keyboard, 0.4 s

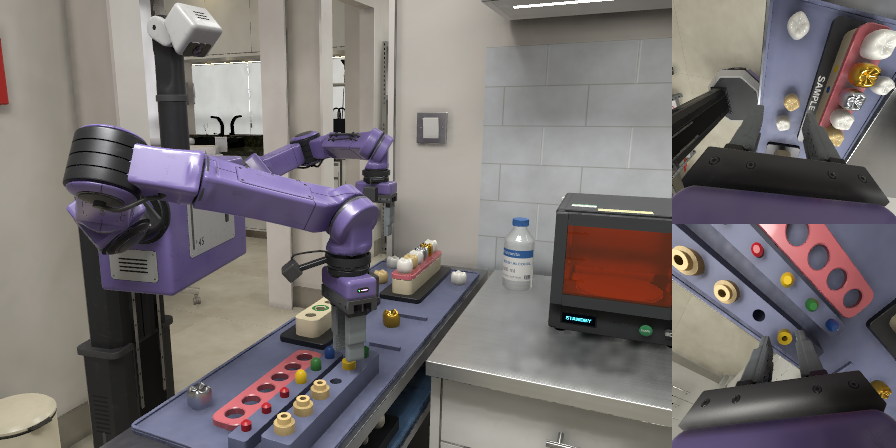R 16 368 807, 0 100 0, -43 0 90, 34. L 98 307 1369, 0 100 0, 89 0 -45, 55. Base. Camera 445, 0 21 98, 100 1 0

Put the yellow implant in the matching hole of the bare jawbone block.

R> d1 f11 w1
